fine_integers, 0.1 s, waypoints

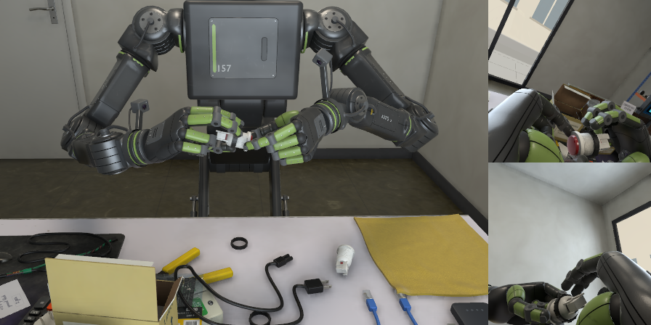R 493 -30 245, -1 97 -23, 57 19 80, 42, tips 15 18 125, 24 75 125, 6 75 125, -10 40 65, -22 39 59. L 496 2 238, 9 -95 -28, -99 -5 -15, 15, tips 17 -25 124, 15 -66 125, 7 -45 63, -10 -43 56, -22 -42 51. Camera 1144 -31 499, -91 3 -42, 3 100 1
49348,-3043,24468,-6493,-21062,-16665,4188,1496,1799,12457,2406,7472,12524,576,7503,12498,-956,3976,6532,-2153,3903,5904,49584,158,23753,14113,-14985,12149,1523,1718,-2519,12374,1483,-6579,12509,687,-4505,6253,-1045,-4277,5595,-2210,-4211,5096

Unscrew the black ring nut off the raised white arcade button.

49407,-3069,24458,-9067,-19048,-15207,4120,1534,1805,12457,2405,7492,12521,573,7446,12496,-959,3978,6584,-2123,3898,5930,49548,114,23795,13362,-16388,15049,23,1831,-4926,11576,1918,-4222,11717,684,-4509,6250,-1063,-4292,5562,-2170,-4215,5107
